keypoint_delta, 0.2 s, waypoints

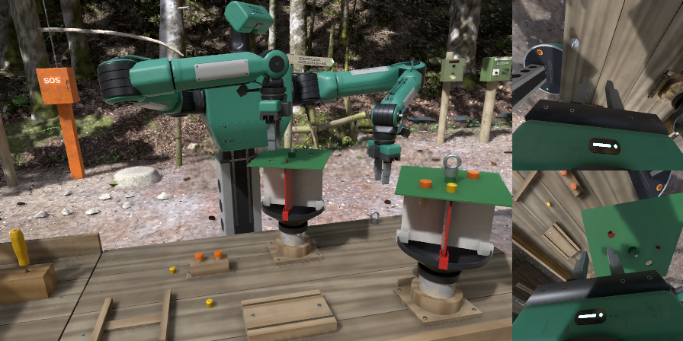R 41 212 927, 0 100 0, 29 0 96, 36. L 396 381 1086, 0 100 0, 26 0 -97, 32. Base. Camera 1368, -1 29 96, 100 4 0

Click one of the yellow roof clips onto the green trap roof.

R440540430499500500501500500 L500500500501500500501500500 B500500501
